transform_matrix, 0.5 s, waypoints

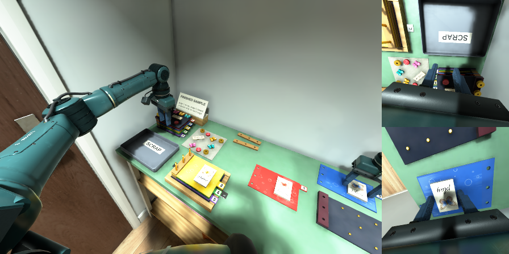R 547 -475 818, 0 -1 -100, 42 91 -1, 58. L 592 288 933, -1 -1 -100, 48 87 -1, 38. Base. Camera 112 25 1307, 76 22 -61, 28 -96 0
right matrix: -0.908 0.419 0.004 0.547 0.419 0.908 -0.009 -0.475 -0.008 -0.006 -1.000 0.818; gripper: 0.058
left matrix: -0.875 0.485 -0.010 0.592 0.485 0.875 -0.008 0.288 0.005 -0.012 -1.000 0.933; gripper: 0.038
base: 0.000 0.000 0.000

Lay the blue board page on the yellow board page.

right matrix: -0.908 0.419 0.004 0.547 0.419 0.908 -0.010 -0.475 -0.008 -0.007 -1.000 0.823; gripper: 0.037
left matrix: -0.875 0.485 -0.010 0.592 0.485 0.875 -0.008 0.288 0.005 -0.012 -1.000 0.934
